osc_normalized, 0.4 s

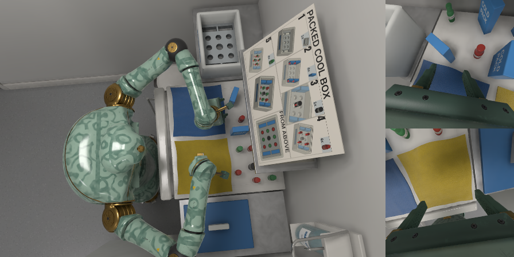R 457 -88 163, 0 0 -100, 0 -100 0, 110. L 578 199 99, 46 40 -79, 19 -92 -35, 59. Base. Camera 423 -138 1277, 1 21 -98, 100 -5 0

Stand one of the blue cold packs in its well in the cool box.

[0.000, 0.000, 0.000, 0.000, 0.000, 0.000, -1.00, 0.020, -0.033, -0.004, -0.171, -0.075, 0.417, -0.08, 0.000, 0.000, 0.000]
